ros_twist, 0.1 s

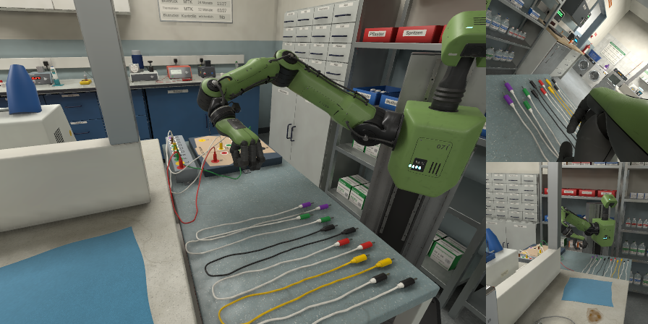R 477 -385 113, 15 20 -97, 23 95 23, 7, tips 17 32 106, 18 62 108, 7 44 74, -10 40 66. Base. Camera 939 -101 411, -75 -49 -45, -55 84 1

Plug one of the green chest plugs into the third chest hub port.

twist: {linear: {x: -0.020, y: 0.150, z: -0.063}, angular: {x: 0.00, y: 0.52, z: -0.35}}
gripper: {position: 0.007}
thumb: {thumb_x: 0.000, thumb_y: 0.000, thumb_z: 0.000}
index: {index_x: 0.000, index_y: 0.000, index_z: 0.000}
middle: {middle_x: 0.000, middle_y: 0.000, middle_z: 0.000}
ring: {ring_x: 0.000, ring_y: 0.000, ring_z: 0.000}
cmd_vel: {linear: {x: 0.000, y: 0.000}, angular: {z: 0.00}}
